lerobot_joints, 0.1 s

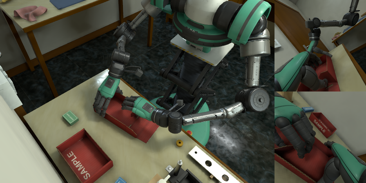R joints 44 27 -41 103 25 -80 33, 560 -88 27, 1 1 -100, 98 19 1, 96, tips 14 -25 115, 21 121 114, 4 118 117, -12 117 115, -29 114 95. L joints 47 34 -48 84 119 -52 -75, 523 3 42, 8 -61 -79, -10 78 -62, 51, tips 15 -13 124, 21 -79 125, 4 -80 125, -12 -80 121, -27 -82 109. Torso joints 229. Base. Camera 931 392 794, -49 -44 -75, -68 74 1
{"right_j1.pos": 44.3, "right_j2.pos": 26.8, "right_j3.pos": -41.1, "right_j4.pos": 103.1, "right_j5.pos": 24.8, "right_j6.pos": -79.8, "right_j7.pos": 33.2, "right_grip.pos": 100, "right_thumb_x.pos": 13.8, "right_thumb_y.pos": -25.0, "right_thumb_z.pos": 115.1, "right_index_x.pos": 20.8, "right_index_y.pos": 121.1, "right_index_z.pos": 114.2, "right_middle_x.pos": 3.9, "right_middle_y.pos": 118.2, "right_middle_z.pos": 117.1, "right_ring_x.pos": -12.2, "right_ring_y.pos": 116.8, "right_ring_z.pos": 115.3, "right_little_x.pos": -28.6, "right_little_y.pos": 113.7, "right_little_z.pos": 95.5, "left_j1.pos": 46.9, "left_j2.pos": 34.4, "left_j3.pos": -47.7, "left_j4.pos": 84.2, "left_j5.pos": 118.8, "left_j6.pos": -51.6, "left_j7.pos": -75.2, "left_grip.pos": 53, "left_thumb_x.pos": 15.0, "left_thumb_y.pos": -13.4, "left_thumb_z.pos": 124.4, "left_index_x.pos": 20.6, "left_index_y.pos": -79.0, "left_index_z.pos": 125.0, "left_middle_x.pos": 4.2, "left_middle_y.pos": -79.7, "left_middle_z.pos": 125.0, "left_ring_x.pos": -12.4, "left_ring_y.pos": -80.3, "left_ring_z.pos": 121.4, "left_little_x.pos": -27.2, "left_little_y.pos": -81.6, "left_little_z.pos": 108.8, "t1.pos": 229.0, "forward.pos": 0.0, "left.pos": 0.0, "turn_left.pos": 0.0}

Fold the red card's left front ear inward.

{"right_j1.pos": 44.4, "right_j2.pos": 26.8, "right_j3.pos": -41.2, "right_j4.pos": 102.9, "right_j5.pos": 24.9, "right_j6.pos": -79.9, "right_j7.pos": 33.1, "right_grip.pos": 100, "right_thumb_x.pos": 14.9, "right_thumb_y.pos": -24.1, "right_thumb_z.pos": 116.0, "right_index_x.pos": 20.9, "right_index_y.pos": 115.1, "right_index_z.pos": 117.3, "right_middle_x.pos": 3.8, "right_middle_y.pos": 117.0, "right_middle_z.pos": 117.8, "right_ring_x.pos": -12.1, "right_ring_y.pos": 116.8, "right_ring_z.pos": 115.5, "right_little_x.pos": -28.5, "right_little_y.pos": 113.5, "right_little_z.pos": 95.6, "left_j1.pos": 46.3, "left_j2.pos": 34.1, "left_j3.pos": -48.7, "left_j4.pos": 86.8, "left_j5.pos": 117.4, "left_j6.pos": -49.9, "left_j7.pos": -73.7, "left_grip.pos": 52, "left_thumb_x.pos": 14.9, "left_thumb_y.pos": -14.2, "left_thumb_z.pos": 125.0, "left_index_x.pos": 20.6, "left_index_y.pos": -78.9, "left_index_z.pos": 125.0, "left_middle_x.pos": 4.2, "left_middle_y.pos": -80.2, "left_middle_z.pos": 125.0, "left_ring_x.pos": -12.4, "left_ring_y.pos": -80.2, "left_ring_z.pos": 121.3, "left_little_x.pos": -27.2, "left_little_y.pos": -81.6, "left_little_z.pos": 108.8, "t1.pos": 229.0, "forward.pos": 0.0, "left.pos": 0.0, "turn_left.pos": 0.0}
